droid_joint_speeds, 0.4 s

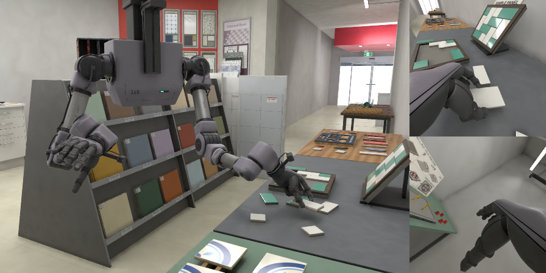R joints 0 20 126 147 55 -155, 547 -352 225, 57 -56 -61, 69 -8 72, 96, tips 15 -12 123, 26 105 124, 5 106 125, -16 106 122, -40 102 103. L joints 24 -4 67 -48 -82 133, 590 366 50, 55 17 -82, 42 -90 9, 28, tips 14 -15 124, 23 -73 125, 5 -44 69, -11 -40 61, -27 -38 55. Torso joints 520. Base. Camera 1375 -436 467, -87 46 -18, 47 88 1

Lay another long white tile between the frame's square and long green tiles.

[0.00, 0.00, 0.00, 0.00, 0.00, 0.00, 0.00, 0.000, 0.000, 0.000, 0.000, 0.000, 0.000, 0.000, 0.000, 0.000, 0.000, 0.000, 0.000, 0.000, 0.000, 0.000, -0.44, 0.33, 0.83, 0.42, -0.41, -0.07, 0.87, 0.000, 0.000, 0.000, 0.000, 0.000, 0.000, 0.000, 0.000, -0.006, 0.000, -0.003, -0.008, 0.000, -0.003, -0.005, 0.000, 0.000, 0.000, 0.000]
